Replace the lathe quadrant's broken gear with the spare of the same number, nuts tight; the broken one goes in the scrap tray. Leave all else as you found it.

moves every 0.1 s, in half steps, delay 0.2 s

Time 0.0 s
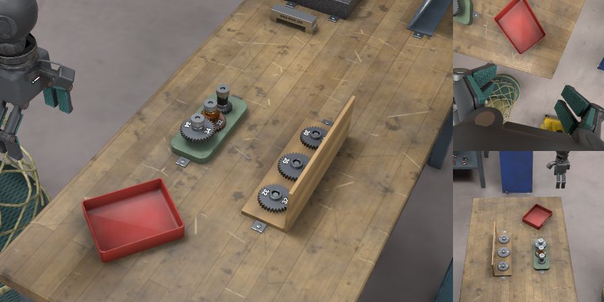C546 R426702452500600501451501413112e309623442

hold
B505500500
B518500500
B533500500
R508506496 B542500500
B541500500
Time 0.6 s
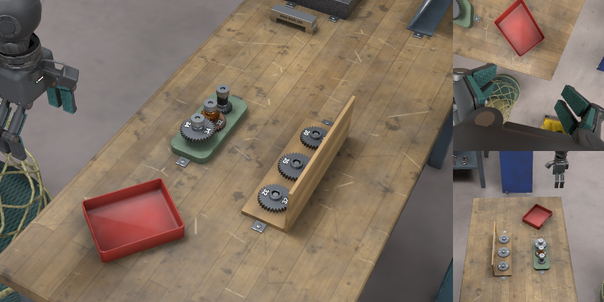C546 R430701450501600500452501413112e311623440

B530500500
B514500500
hold
hold
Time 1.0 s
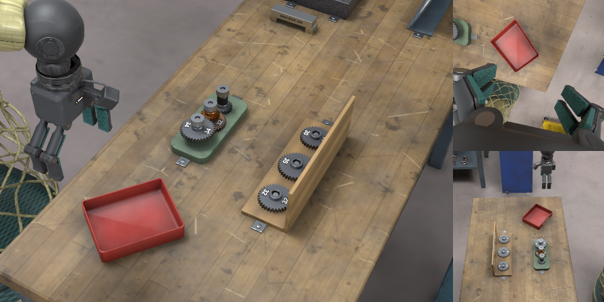C546 R444703441500600501451501413112e325623433

hold
hold
hold
hold
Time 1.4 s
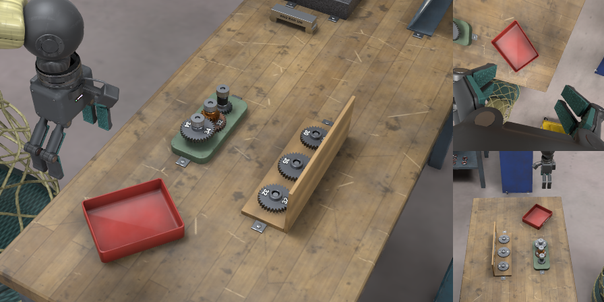C546 R444702442500600501452501413112e326623432

hold
hold
R522500532500514500500
R546500566498530500500
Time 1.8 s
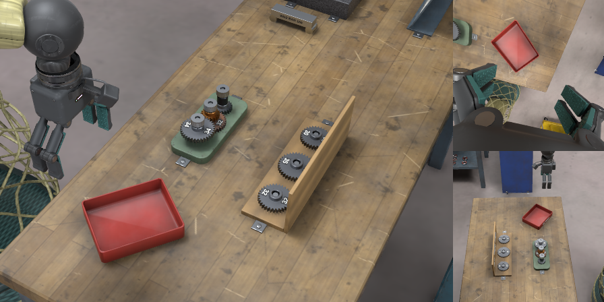C546 R444702442500600501452501413112e326623432

R567502596498540500500e578462571
R577502611498548500500e587466579
R579504613500552500500e591468591
R579506613500552498500e589472597
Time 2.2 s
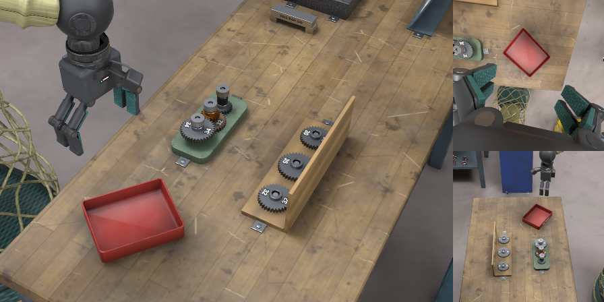C546 R454702457500600500433500426112e336618442

R581502615500550498500e585478599
R579502615500550498500e583484603
R579504613502552498500e581492605
R579504615502552498500e579500607
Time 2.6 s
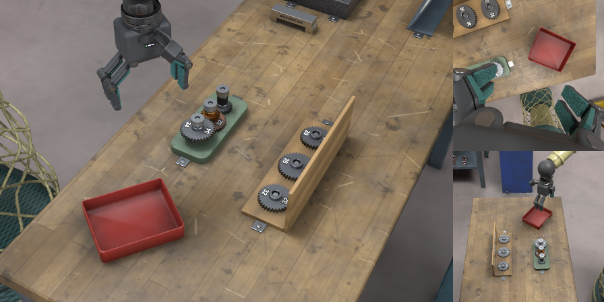C546 R471703481499600499410499457112e356612462

R581506615500552498500e577506609
R577518611500554498500e575514609
R563554590500560498500e569520596
R546590564500562498500e563526582
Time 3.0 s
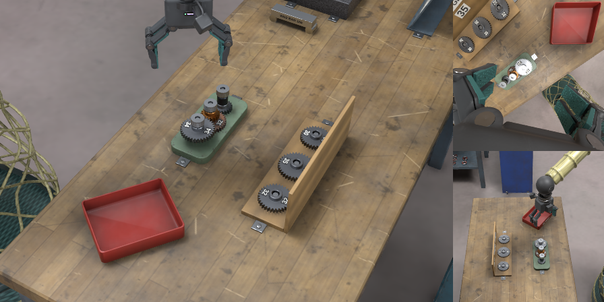C546 R489705505499600500400499495112e374611485

R526604532502554498500e550526556
R508596510502542496500e534522534
R500560498500524498500e516512514
R498520498500508498500
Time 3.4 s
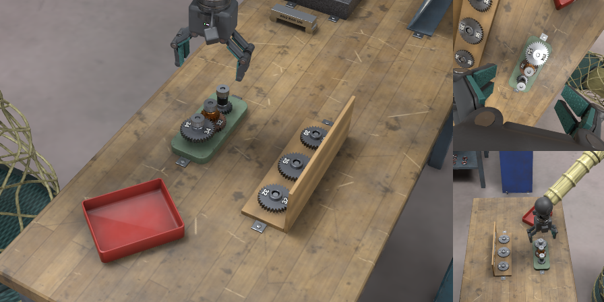C546 R497723517499600500407499536112e388617504

R500498498
hold
hold
hold
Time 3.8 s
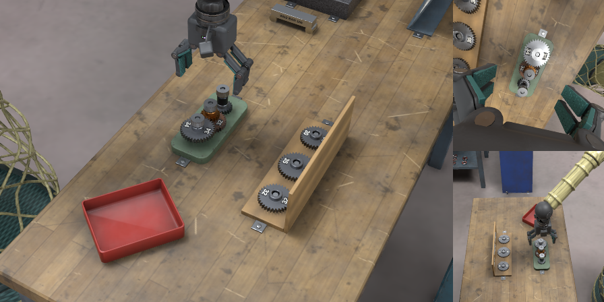C546 R497728517500600500409500542112e390618505

R498518498500500500460
R494538496500500500460
R496550496500502500460
R498550498500502500460
R498544500500500500466
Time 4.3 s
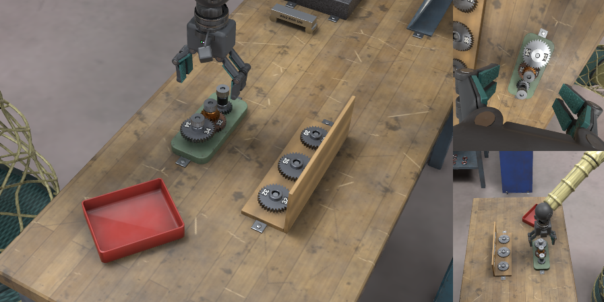C546 R496732516500600500409500542096e391619505

R498538500e514514496
R498522500e508508494
R500508500
hold
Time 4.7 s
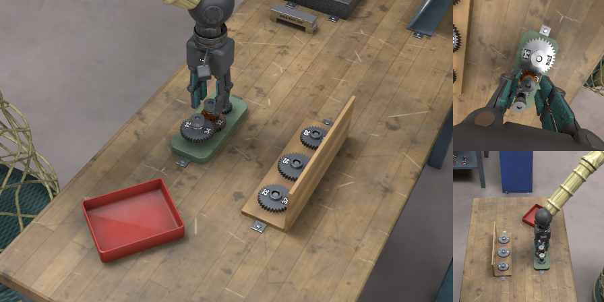C546 R496742516500600500410500543038e394622505

hold
R500500500500500500462
hold
hold
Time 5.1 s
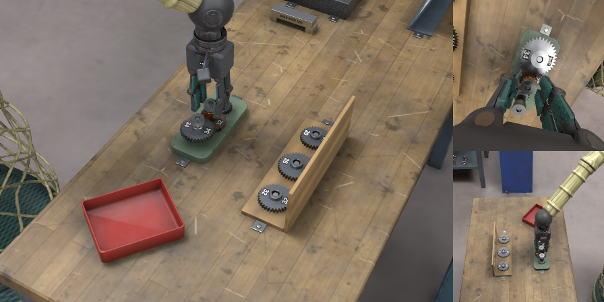C546 R496743516500600500410500543038e395622505

hold
R500500502500476500500
R500500502500432502500
R498500502500400502500e503520424
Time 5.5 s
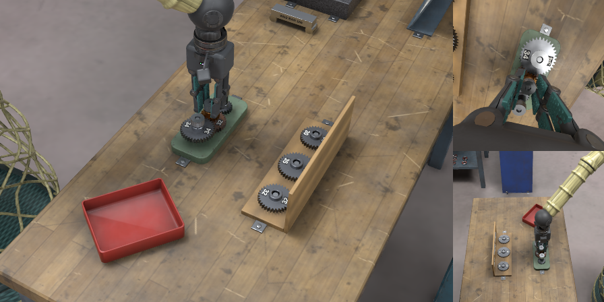C546 R496743516500600500410500543025e395622505

R498500502500390502500
R498500502502390502500e505530414
R498500502502390502500
R498500502502388504500e509540418
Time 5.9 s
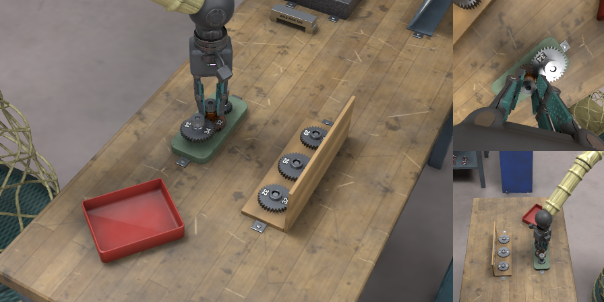C546 R497743516500600499402500481025e395626493

R496500504502388504500
R496502504502390502500e508546428
R496502504500390502500
R496502504500388502500e508548438
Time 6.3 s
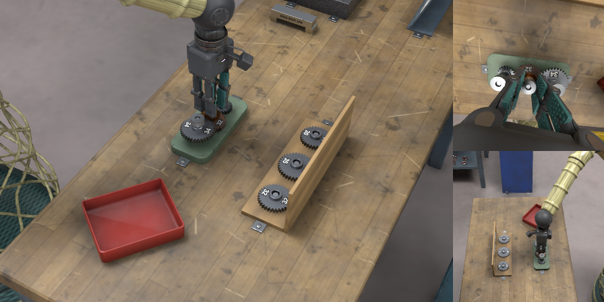C546 R497742516500600500447500415024e396633476

R496502504500388502500
R496502504502388504500e508550446
R496502504500390504500
R496502504500390502500e508550454
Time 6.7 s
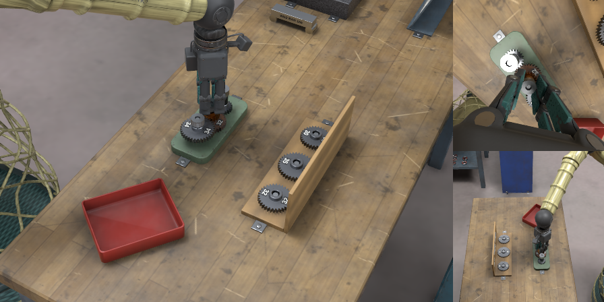C546 R497742516501600499525499403024e397642464

R496502504502388502500
R496502504502388502500e508550462
R498502504502390502500
R498502504502390504500e510550468
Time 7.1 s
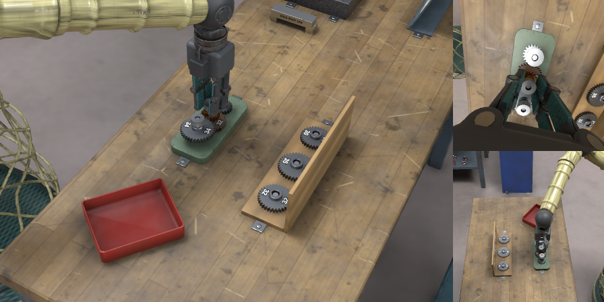C546 R497742516501600499588499452024e399652455

R498502504500388504500
R498502504500388502500e510546476
R498502504502388502500
R498502504502390502500e510544480
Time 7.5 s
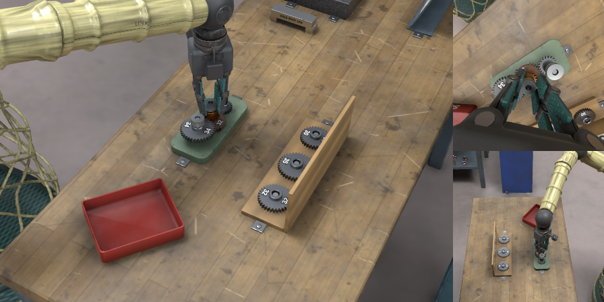C546 R496742516501600499595500531024e400660449

R498502506500392502500
R498502506500414502500e510532490
R500502506500454502500
hold
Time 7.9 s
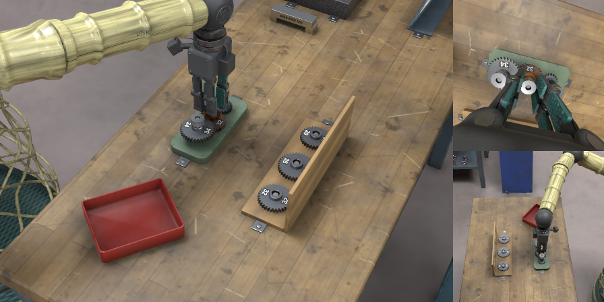C546 R496742515501600500543500590024e402668444

hold
R500500502500500500500
hold
hold
hold
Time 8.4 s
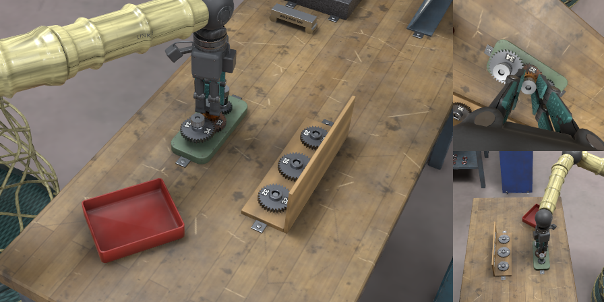C546 R496742515501600500524500597024e402671443

R500500502
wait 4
R500500504500500500510
R500500506500508502500
R500490504500544502500
R500478496500586500500e492466512
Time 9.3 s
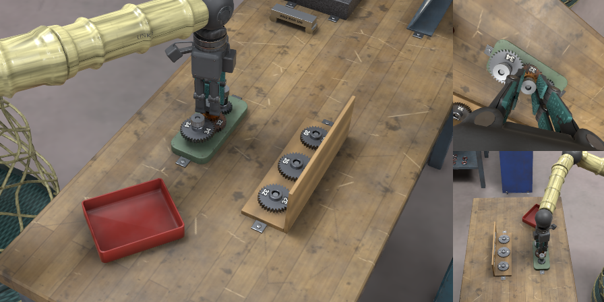C546 R496742516500600500525500597031e402671443

R498480496500606500500e490462514
R498492498500608500500e492462518
R500500500498608500500e494460522
R500500500498610500500
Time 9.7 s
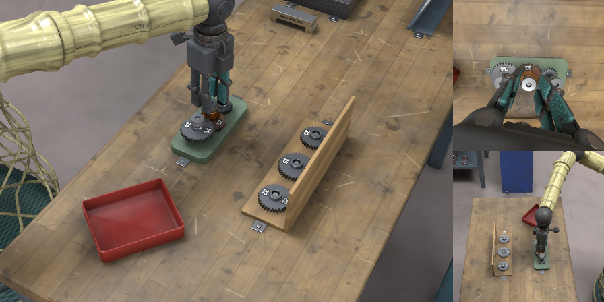C546 R496739515500600500577500564034e401665446

R500498500500610498500e492460524
R500498500500608498500
R500500500500608500500e492460528
R500500500500612500500
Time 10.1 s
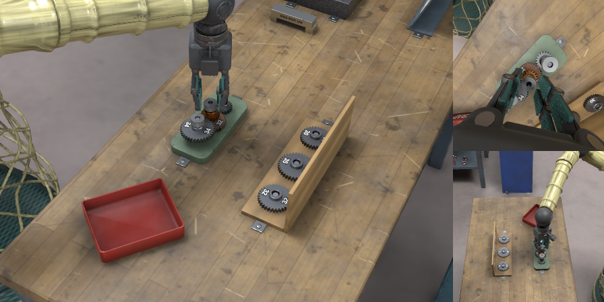C546 R496739515500600500599500489034e399656451

R500500500500614500500e492456536
R500498500500614500500
R500498498498614500500e492456544
R500498500498616498500
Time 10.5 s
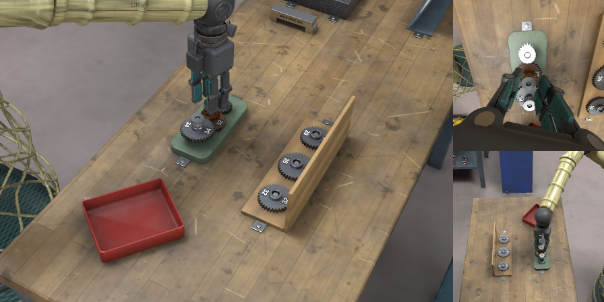C546 R496739515500600500559500419035e398647458

R498498500500618498500e490454554
R498498500500620500500
R500498498500620500500e494458564
R502498500498620498500
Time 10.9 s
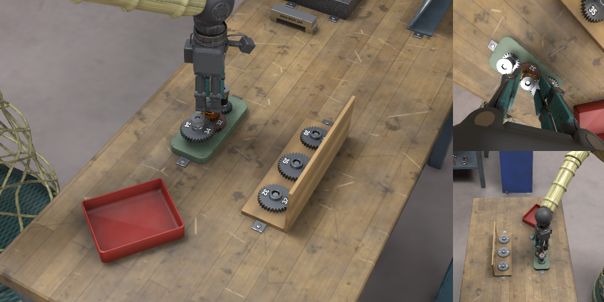C546 R496739515500600500476500403035e396637469

R500500500498620498500e494460574
R498498500500620500500
R500502498500620500500
R500512498500620498500e499476586
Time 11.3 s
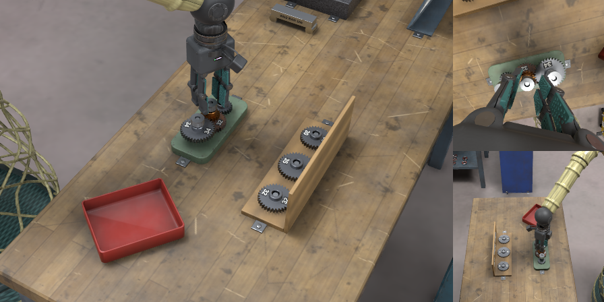C546 R496739515500600500409500458034e394628484

R500520502498610498500e503488580
R500516500498570500500
R500506500500526500500
hold
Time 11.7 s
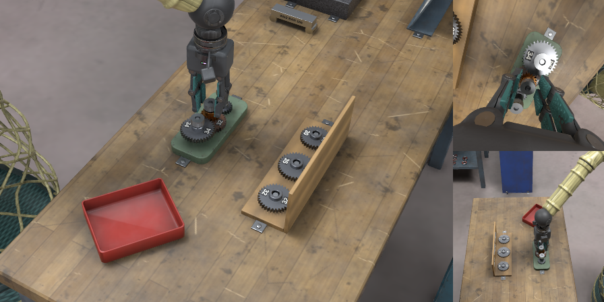C546 R496742515500600500408500538034e394623501

hold
hold
hold
R500500502
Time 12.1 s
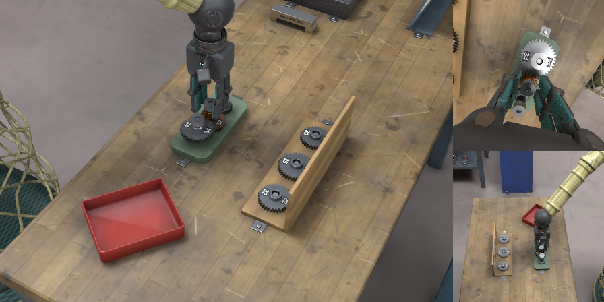C546 R496742515500600500410500543035e395623504

hold
hold
hold
hold
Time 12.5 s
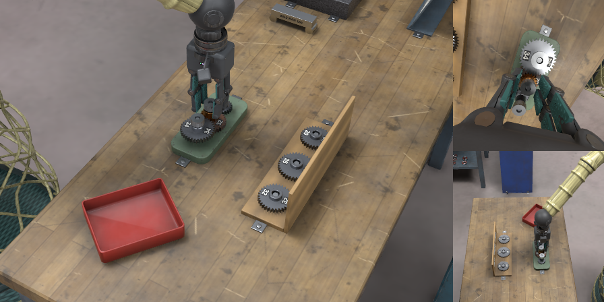C546 R496742516500600500409500543035e395623504

R500500500500500500485
hold
hold
hold
R500500500500476500500
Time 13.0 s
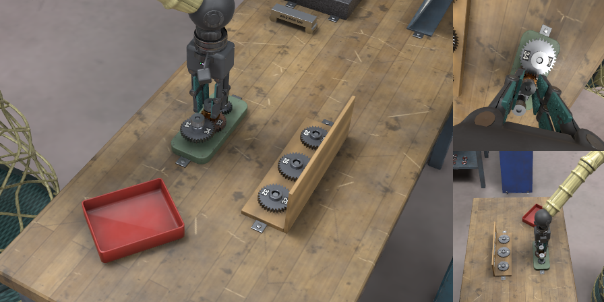C546 R496742516500600500409500542026e395623504

R500500502500432500500
R500500502500400500490e503518424
R498500502502390502500
R498500502502390502500
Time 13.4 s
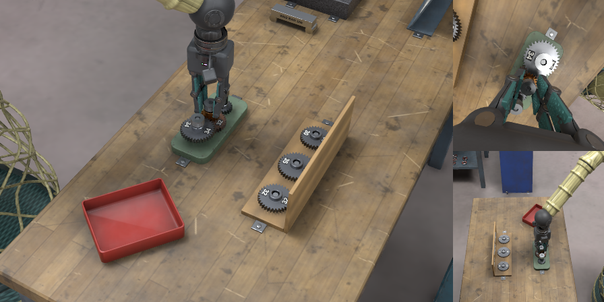C546 R496742516500600500402500521026e395624500

R496500502502390502500e505534418
R496500504502388502500
R494500502502388504500e509544422
R494500502500388504500
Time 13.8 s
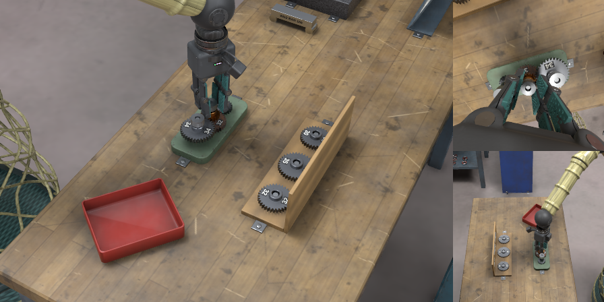C546 R497742515501600499417500444026e395629484

R494500502500388504500e508546434
R494500502500390502500
R492500500500390504500e506548442
R492500500500388504500e508552444
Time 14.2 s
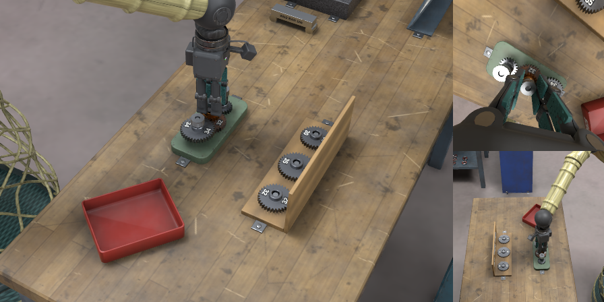C546 R497742516501600499485499401026e397638469

R496500500502388502500e508550450
R498500500502390502500
R498500500502390502500e508548460
R498500500502388502500
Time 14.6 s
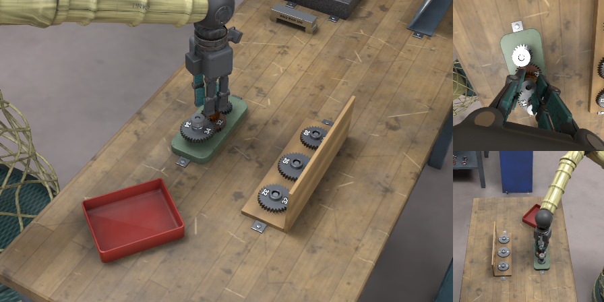C546 R497742516500600499562499421024e398647458

R498500500500388502500e508550466
R498500502500390502500
R498500502500390502500e510546474
R498500502500390502500
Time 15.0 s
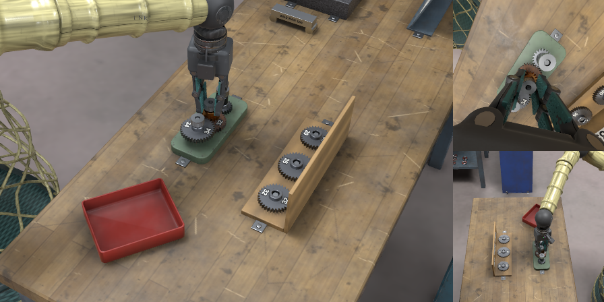C546 R496742516501600499600499491024e400657451

R498500502500390504500e510542480
R498500502500392504500
R498500502500392502500e508538484
R498500502500414502500
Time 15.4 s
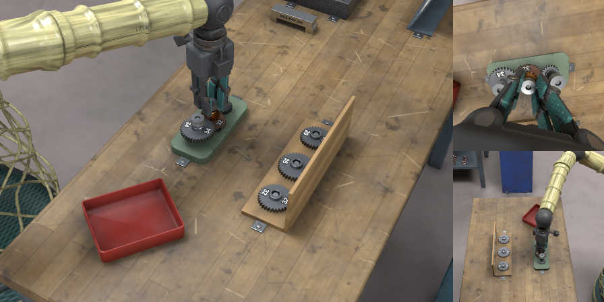C546 R496742515501600499575500567024e401665446

R498500502500456502500
hold
R498500504500498502500
hold
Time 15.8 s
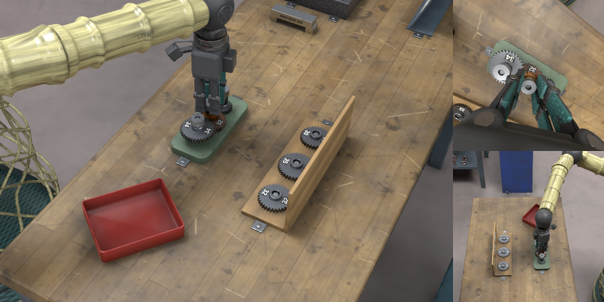C546 R496742515500600500525500597024e402670443

hold
R500500500500500500500
hold
hold
hold
